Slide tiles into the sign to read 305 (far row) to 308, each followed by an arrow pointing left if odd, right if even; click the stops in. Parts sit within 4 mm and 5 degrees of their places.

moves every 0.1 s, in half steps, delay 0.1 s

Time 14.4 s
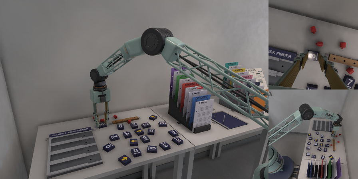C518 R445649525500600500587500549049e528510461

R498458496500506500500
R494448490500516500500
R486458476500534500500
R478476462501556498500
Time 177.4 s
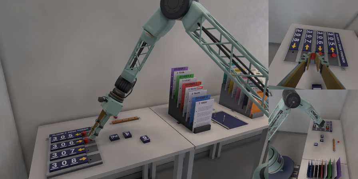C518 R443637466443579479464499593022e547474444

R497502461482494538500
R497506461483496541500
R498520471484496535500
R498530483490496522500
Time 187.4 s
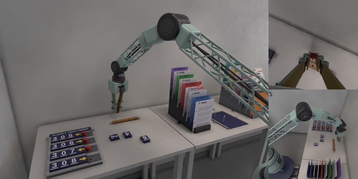C518 R469638551490599512575499567022e549493469

R583498433498436499500
R581500432497436498500
R580500431497436498500
R579500435495436497500
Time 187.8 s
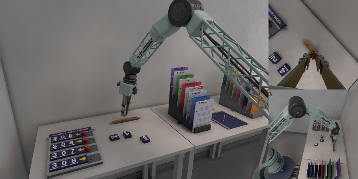C518 R486638538484598509539498592022e560478464

R578500434495436497500
R573504438495440497500
R563512447497450498500
R548522461497462498500
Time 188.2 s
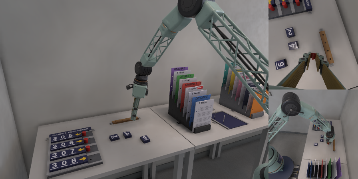C518 R503638523482598500490498600022e571468461

R524534479497480498500
R507542495
R500546500
R499538502
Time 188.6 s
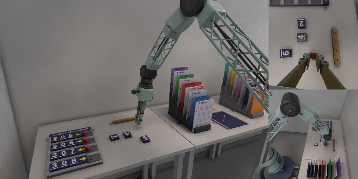C518 R508645519483598496478500597022e569472465

R499528502
R500518500
hold
hold
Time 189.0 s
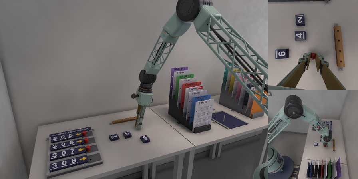C518 R508650519483598496478500598022e568474466

R500502500501500498510
hold
R500502500500500500500
hold
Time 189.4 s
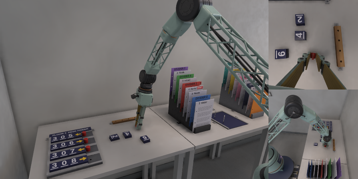C518 R508651519483599497478499598032e568474466

R498498499498500499500
R498492499501500494500
R497490498504498486500
R495494497506498473500
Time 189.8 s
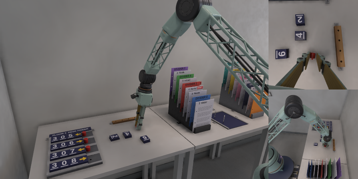C518 R508650519485599496478500598032e567474466

R494500499508500463500
R493504500510500455500
R493502500513500450500
R491504499514498448500
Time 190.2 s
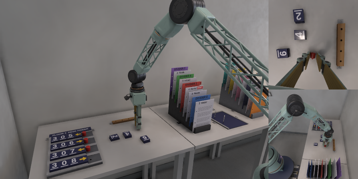C518 R507649519506600500477501597032e557478461

R492502498515498446500
R492502498515498446500
R491502499515500446500
R491502499514498448500
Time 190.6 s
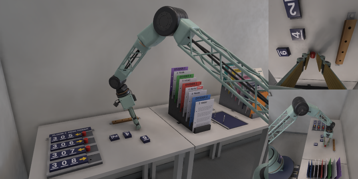C518 R505649518543590509477501597032e535496457

R492504498514498448500
R493502496515498446500
R492502498515498446500
R492502498515498446500
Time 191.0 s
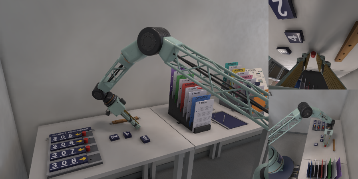C518 R504649518571569516477501597032e518519454

R492504498515498451500
R495510497511498460500
R497510498508498470500
R501508498
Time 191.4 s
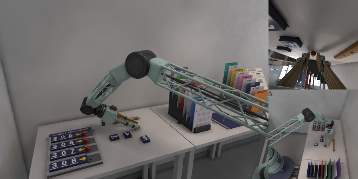C518 R502650518587545521477500597032e508541453

R499506497502498492500
hold
hold
R500500500501500498468
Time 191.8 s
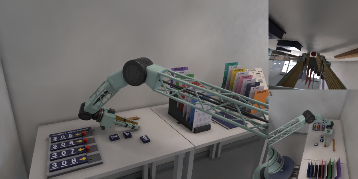C518 R502651517589540522476500597032e507544452

hold
hold
hold
hold
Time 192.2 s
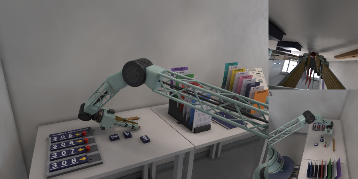C518 R502651517589540522476500597022e507544452

hold
R499498502
R500486500
R500468500
R500444500
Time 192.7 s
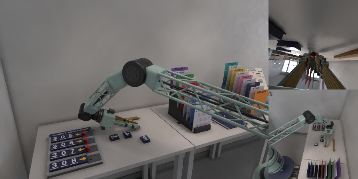C518 R502650518589539522476500597022e507544452

R498430499499500502500
R492440486498500508500
R483464469495500516500
R465486445493498528500
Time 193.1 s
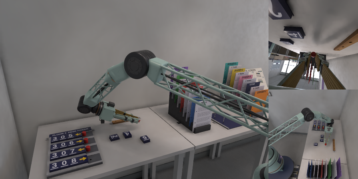C518 R501637516587543523475500597022e510529449

R451496425488496541500
R442498413484496551500
R439498409484498555500
R439500409481498556500
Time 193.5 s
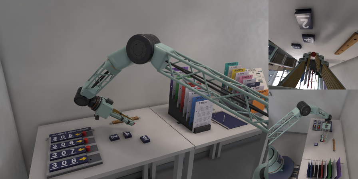C518 R491637501572566523471499596022e515507438

R439498407479498557500
R439498409479498557500
R438498411479498557500
R439498409479496557500
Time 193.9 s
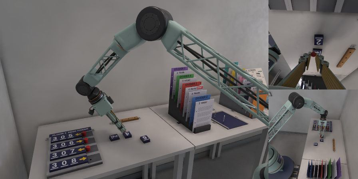C518 R479637482543589516468499595022e526485428

R439498409478496554500
R440496408478496554500
R440498412476496553500
R446496418478496550500
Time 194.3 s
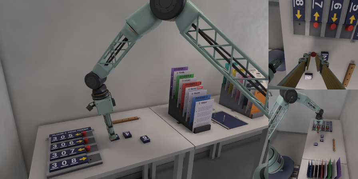C518 R467637463509599505465498594022e538470422

R450498427478496545500
R457498435480496539500
R463498448484496532500
R470498457486496529500
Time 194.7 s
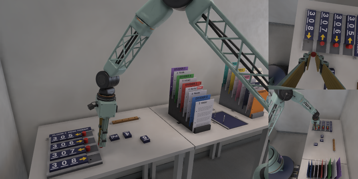C518 R458637449484599495463499593022e542465420

R472502461488498525500
R474508464489498523500
R477520468489498519500
R482530476491498516500
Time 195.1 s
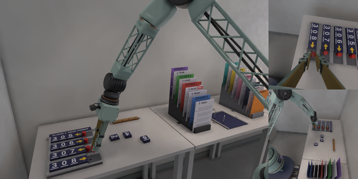C518 R452637440466593487461499592022e543465421

R490532490
R497522498
R501510503499500502500
hold
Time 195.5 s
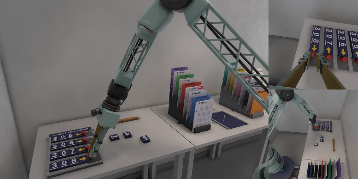C518 R450642437462591484461500592022e541467423

hold
hold
R500502500
R498504499
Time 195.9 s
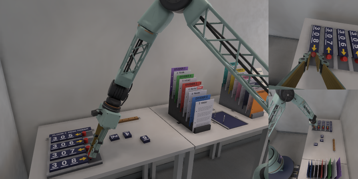C518 R450643438461591484461500592022e541468423

R498510499
R500514500
R500512500
R500508500
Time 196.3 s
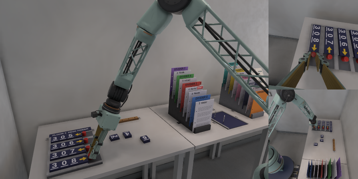C518 R450645438461591484461500592022e540469423

hold
hold
hold
R500502500
R500506500
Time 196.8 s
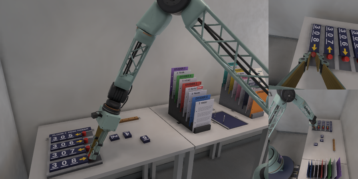C518 R450646438461591484461500592022e539469424

R498514499
R498518499
R498524499
R498532499
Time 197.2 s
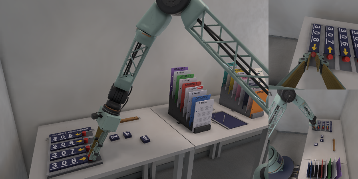C518 R449647438460590484461499592022e539470424

R497536498
R497536498
hold
hold
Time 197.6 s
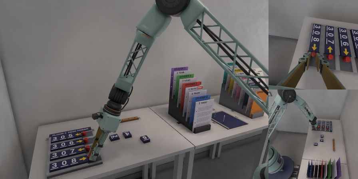C518 R450647438459590483461500592022e538471425

hold
R497530498
R497524498
R498516499
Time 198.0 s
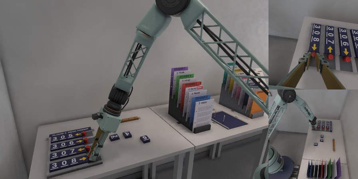C518 R449647438460590483461500592022e538471425

R500506500
R502502501
R502498501
hold
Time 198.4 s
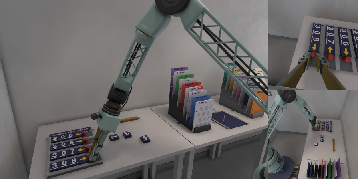C518 R449647438461590483461500592022e538471424

R502496501500500500500
hold
hold
R502496501501500498515
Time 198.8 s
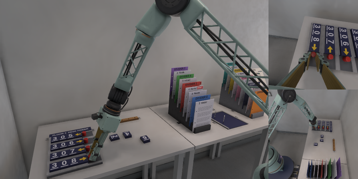C518 R449647438461591483461500592022e538471424

hold
hold
hold
R500498500
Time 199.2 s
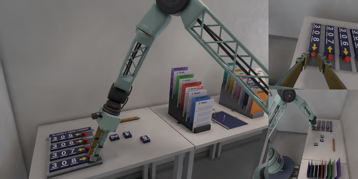C518 R450647438461591484461500592037e539470424

R500484500
R503466499
R516444496
R537432489
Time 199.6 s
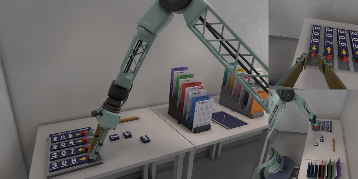C518 R450642438461591484461500592037e541468423

R567424481
R591420474
R606418469
R604422468
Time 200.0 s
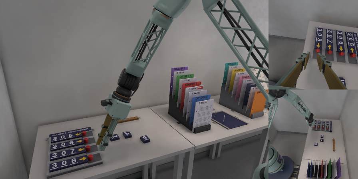C518 R467624433460590485462499592037e561450415

R584440475
R558460483
R528482491498498496500
hold
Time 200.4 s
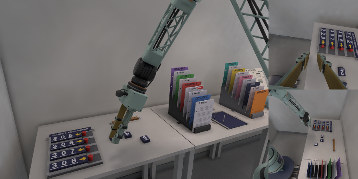C518 R480615429460590485462499592037e573442411

hold
hold
hold
hold
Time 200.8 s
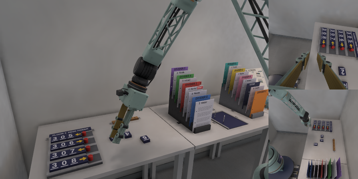C518 R481614429461591484461500592037e574442410

hold
hold
hold
hold
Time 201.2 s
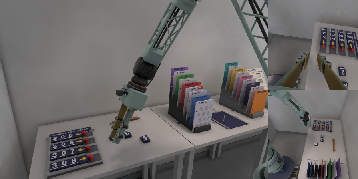C518 R481615429461591484461500592037e574442410

hold
hold
hold
hold
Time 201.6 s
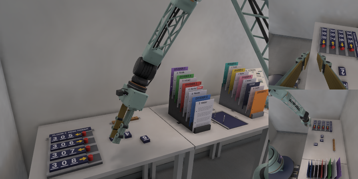C518 R481615429461591484461500592037e574442410

done
